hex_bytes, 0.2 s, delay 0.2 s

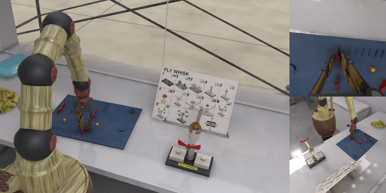R -267 1065 1289, 0 100 0, -99 0 12, 28. Base. Camera 1094, 2 55 83, 100 -4 0

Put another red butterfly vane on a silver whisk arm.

800800800800800800EE1800800800
